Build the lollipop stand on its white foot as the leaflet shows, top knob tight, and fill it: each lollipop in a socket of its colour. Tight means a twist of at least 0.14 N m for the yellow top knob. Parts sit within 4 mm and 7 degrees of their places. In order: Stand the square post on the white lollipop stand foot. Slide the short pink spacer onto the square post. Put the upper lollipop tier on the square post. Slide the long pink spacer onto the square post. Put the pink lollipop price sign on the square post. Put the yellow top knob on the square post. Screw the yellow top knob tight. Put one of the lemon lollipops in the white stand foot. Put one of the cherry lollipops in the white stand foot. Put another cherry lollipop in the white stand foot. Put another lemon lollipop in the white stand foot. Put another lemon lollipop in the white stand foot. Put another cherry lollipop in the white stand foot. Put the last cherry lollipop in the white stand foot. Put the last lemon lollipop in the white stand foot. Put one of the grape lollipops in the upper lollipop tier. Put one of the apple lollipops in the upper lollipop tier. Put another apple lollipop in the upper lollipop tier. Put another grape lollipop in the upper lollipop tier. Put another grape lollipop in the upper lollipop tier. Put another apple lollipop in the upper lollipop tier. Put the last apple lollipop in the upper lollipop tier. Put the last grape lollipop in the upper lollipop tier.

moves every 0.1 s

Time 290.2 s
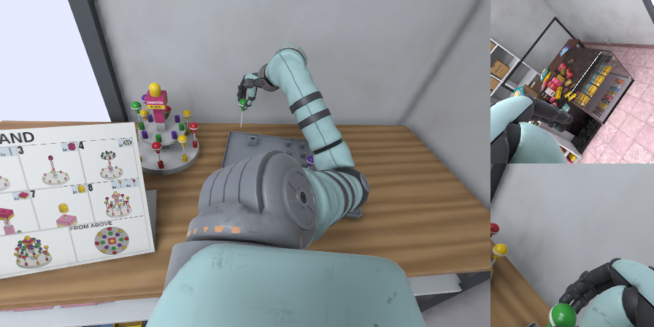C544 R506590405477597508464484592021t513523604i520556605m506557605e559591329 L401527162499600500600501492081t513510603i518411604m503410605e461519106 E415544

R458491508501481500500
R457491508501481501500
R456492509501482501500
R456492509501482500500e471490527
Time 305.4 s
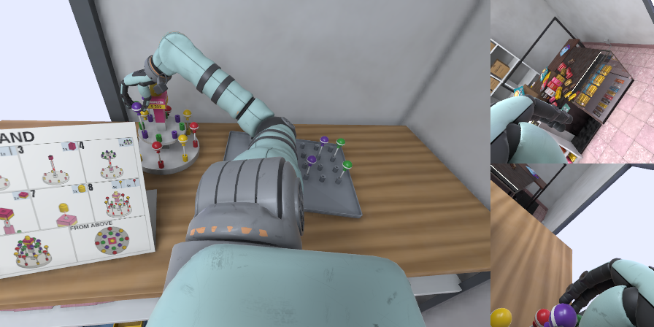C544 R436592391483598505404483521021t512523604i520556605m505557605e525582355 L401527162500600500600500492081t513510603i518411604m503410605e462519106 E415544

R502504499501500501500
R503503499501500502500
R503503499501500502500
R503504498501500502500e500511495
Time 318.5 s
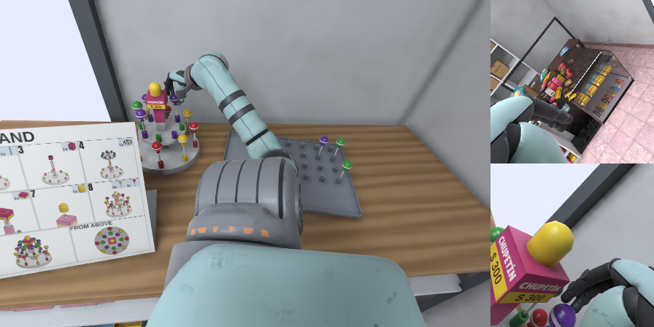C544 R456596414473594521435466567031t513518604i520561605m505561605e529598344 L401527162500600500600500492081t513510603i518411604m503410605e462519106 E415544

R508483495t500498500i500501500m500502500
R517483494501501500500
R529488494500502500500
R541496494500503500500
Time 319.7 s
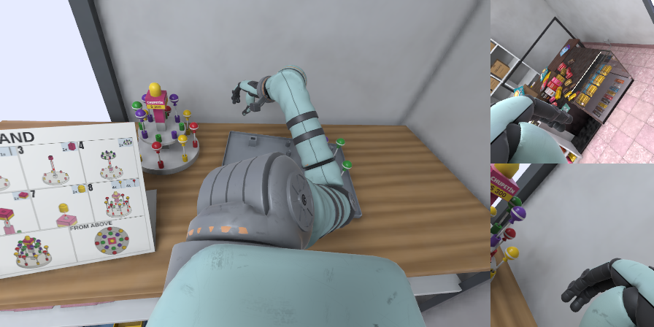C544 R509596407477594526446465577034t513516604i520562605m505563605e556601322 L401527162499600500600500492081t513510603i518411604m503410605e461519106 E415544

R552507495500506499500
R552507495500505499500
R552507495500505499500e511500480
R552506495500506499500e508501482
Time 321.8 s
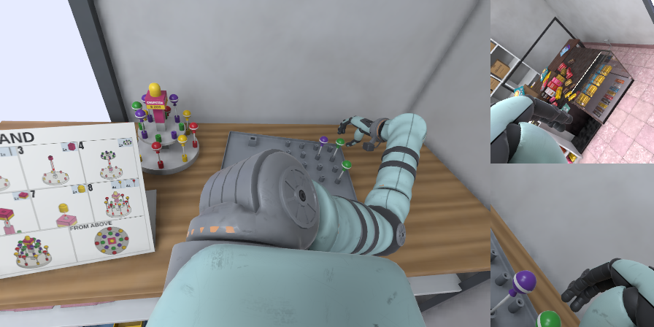C544 R591613401489594532469466589034t513516604i520562605m505563605e569594307 L401527162499600500600501492081t513510603i518411604m503410605e461519106 E415544

hold
R498499501
hold
R499498500
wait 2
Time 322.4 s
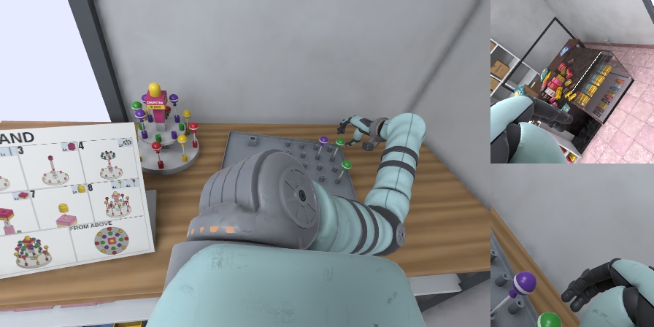C544 R590613402489594532470466589034t513516604i520562605m505563605e569594307 L401527162499600500600501492081t513510603i518411604m503410605e461519106 E415544

R499503500
R499507501
R499510503
R499511504t500503500i500497500m500497500
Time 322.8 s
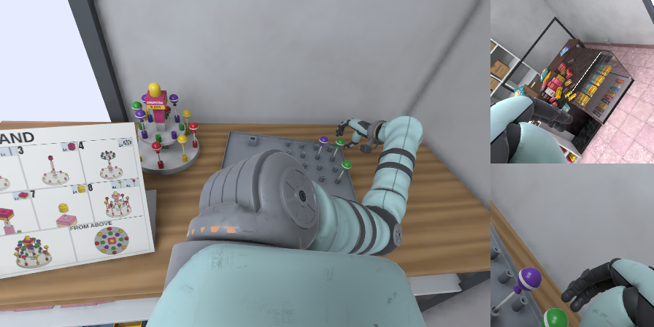C544 R590616402489594532469466589034t513516604i520562605m505563605e568596308 L401527162499600500600501492081t513510603i518411604m503410605e461519106 E415544

R499507503t500505500i500495500m500495500
R499503501t500505500i500494500m500495500
Rt500504500i500494500m500495500
Rt500504500i500494500m500495500
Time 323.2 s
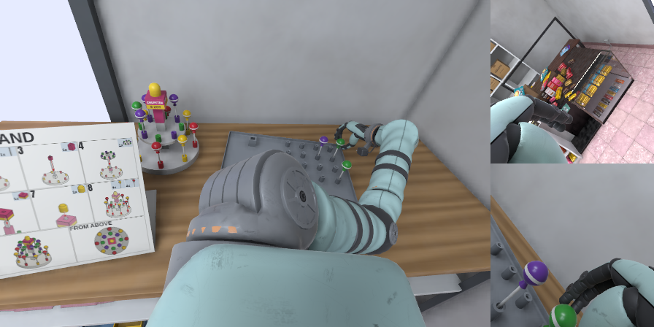C544 R590619403489594532469466589024t513521604i520557606m505557605e567596308 L401527162499600500600501492081t513510603i518411604m503410605e461519106 E415544

R500499500t500499500i500499500m500495500
Rt500501499i500498499m500499499
Rt500506499i499497499m500498499
Rt501511498i499495499m500497499
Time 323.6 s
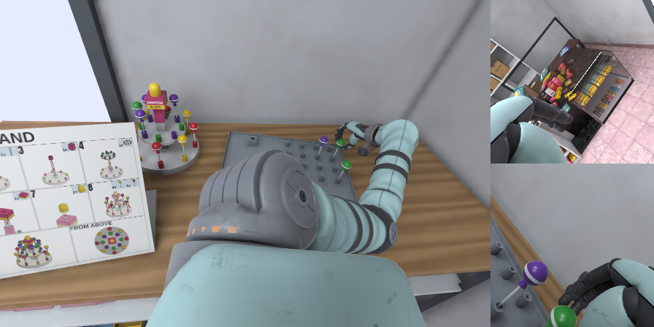C544 R590619403489594532469466589022t513520604i520555605m505555605e567596309 L401527162499600500600501492081t513510603i518411604m503410605e461519106 E415544

R499497500t501509498i499496499m500497499
R499490500i499495499
R499482499m500496498
R494479495500499500500
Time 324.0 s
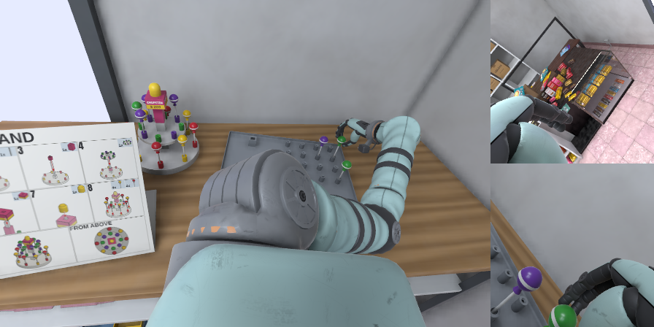C544 R590615403489594532470466589021t513521604i520555606m505555605e568595308 L401527162499600500600501492081t513510603i518411604m503410605e461519106 E415544

R486480490500497500500t500508499e502502490
R475483482500494500500t500509498i500494498
R465485475500493500500t500510498m500496499
R459487472500492500500t501511497i499494498
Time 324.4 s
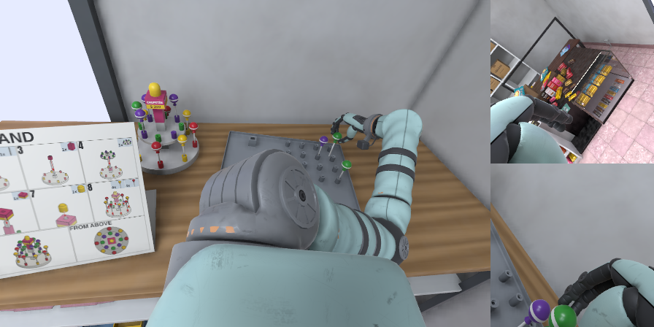C544 R580608396488594532463466587020t512521604i521554605m505555605e569597300 L401527162499600500600501492081t513510603i518411604m503410605e461519106 E415544

R457488472500490500500
R454489476500489501500e497507481
R451489482500490501500e496507488
R450489487499490501500e497504495
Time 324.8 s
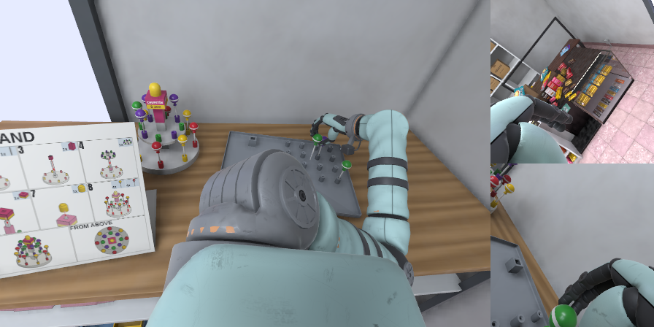C544 R560603386484594530452466581020t513522604i520555605m505555605e568600291 L401527162499600500600501492081t513510603i518411604m503410605e461519107 E415544

R449489491499489501500e498502501
R448489494500488500500e499500506
R448489496500489500500e499500511
R448488498499489501500e499499517
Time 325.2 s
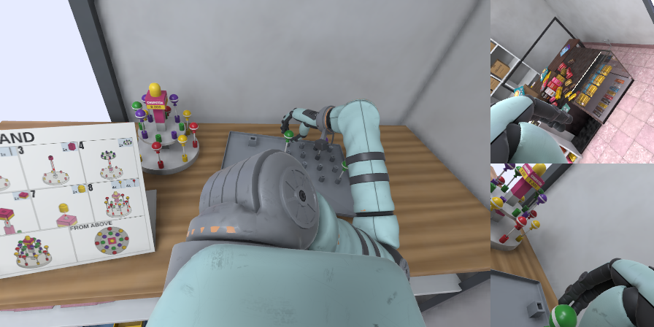C544 R537599382480594527439467572020t513522604i520555605m505555605e567601293 L401527162499600500600501492081t513510603i518411604m503410605e461519106 E415544

R447488500500489501500e498498522
R447488501500489500500e496498526
R448488502500489500500e494497530
R449488503500489500500e493496533
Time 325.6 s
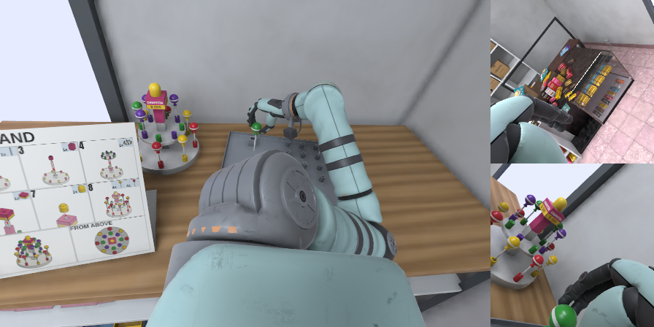C544 R514594382477594523428467561020t513522604i520555605m505555605e566600304 L401527162499600500600501492081t513510603i518411604m503410605e461519106 E415544

R448488504500489501500e490496535
R448488504500489501500e487495537
R449488504501490500500e484494537
R449488504501490500500e481493538
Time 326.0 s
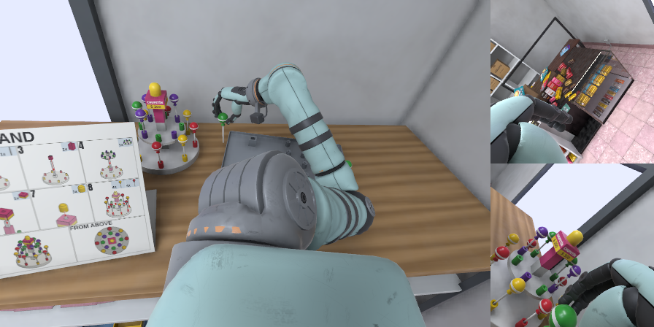C544 R492589384474595519419468549020t513522604i520555605m505555605e561597320 L401527162499600500600501492081t513510603i518411604m503410605e461519106 E415544

R449487504500490501500e477492538
R449488504500490501500e474492536
R448490504501491500500e471491534
R448493504501491500500e469493531
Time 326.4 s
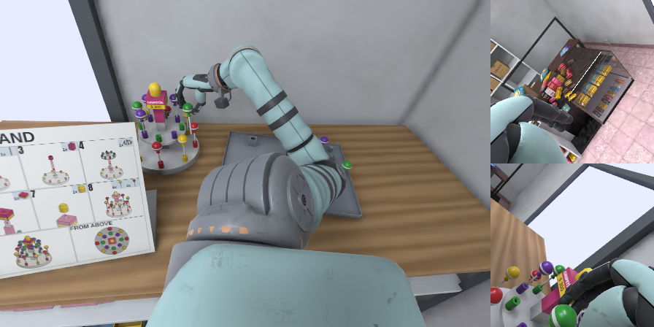C544 R468585385471595515413468537020t513522604i520555605m505555605e549593337 L401527162499600500600501492081t513510603i518411604m503410605e462519106 E415544

R450495503501492501500e467494527
R458501503501493501500e470499519
R469507502501495501500e475503511
R483511501501497500500e486508502
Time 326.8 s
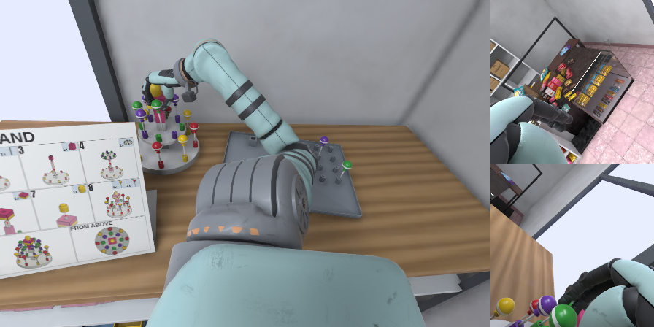C544 R450587386470595512409468527020t513522604i520555605m505555605e537592345 L401527162500600500600500492081t513510603i518411604m503410605e462519106 E415544

R495510500
R501505499500499501500
R502501499
Rm500495498
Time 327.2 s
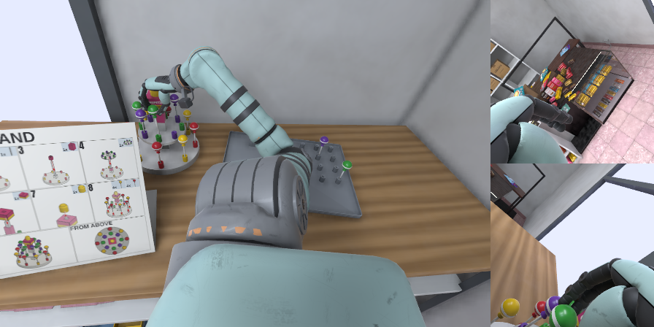C544 R448590386469594512409467525020t513522604i520555605m505555605e535594344 L401527162499600500600501492081t513510603i518411604m503410605e462519106 E415544

hold
hold
hold
R502498499
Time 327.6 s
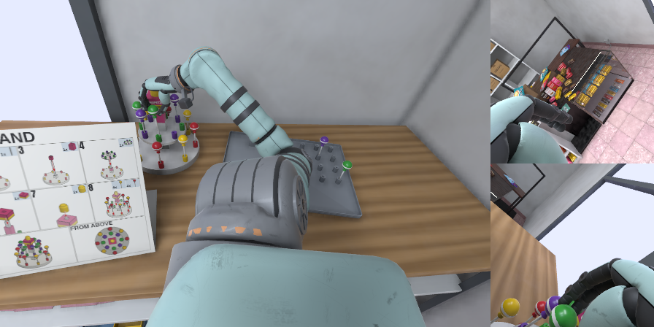C544 R448590386469594512409467525020t513522604i520555605m505555605e536594344 L401527162500600500600500492081t513510603i518411604m503410605e462519106 E415544

R503497499
hold
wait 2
R501499500
R500499501500500502500
